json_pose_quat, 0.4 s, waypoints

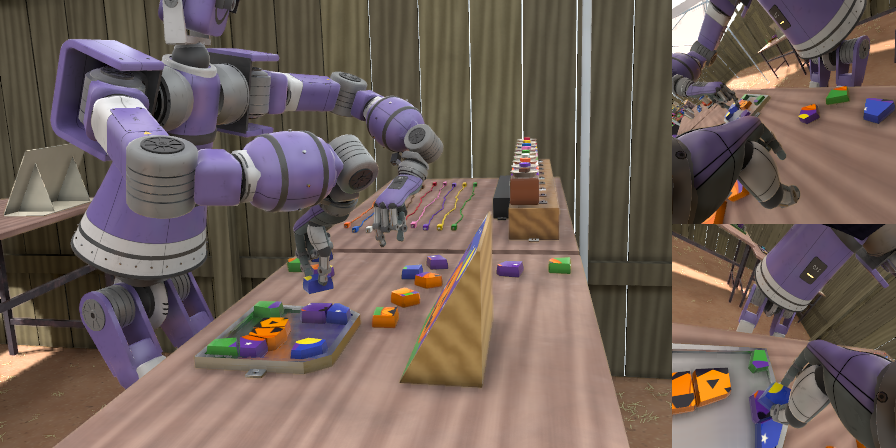R 361 -77 930, 1 1 -100, -89 46 0, 16, tips 15 25 124, 15 68 125, 6 45 63, -10 43 55. L 330 298 908, 0 -1 -100, 26 96 -1, 27, tips 15 -18 124, 16 -76 125, 6 -44 74, -10 -40 66. Base. Camera 976 -1073 1252, -49 85 -20, 87 49 -6
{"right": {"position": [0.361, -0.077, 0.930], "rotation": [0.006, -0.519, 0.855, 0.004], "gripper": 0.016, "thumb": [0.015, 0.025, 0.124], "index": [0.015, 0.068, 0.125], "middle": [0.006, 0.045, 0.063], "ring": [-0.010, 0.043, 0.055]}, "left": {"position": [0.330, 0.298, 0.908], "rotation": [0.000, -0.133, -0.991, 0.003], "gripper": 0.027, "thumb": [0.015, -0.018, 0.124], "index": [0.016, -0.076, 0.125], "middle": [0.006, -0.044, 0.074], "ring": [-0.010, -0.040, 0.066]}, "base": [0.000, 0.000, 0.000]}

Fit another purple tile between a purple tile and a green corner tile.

{"right": {"position": [0.399, -0.143, 0.929], "rotation": [0.004, -0.727, 0.686, -0.002], "gripper": 0.001, "thumb": [0.016, 0.035, 0.121], "index": [0.017, 0.058, 0.123], "middle": [0.007, 0.045, 0.063], "ring": [-0.010, 0.043, 0.056]}, "left": {"position": [0.384, 0.315, 0.901], "rotation": [-0.002, -0.344, -0.939, 0.000]}}
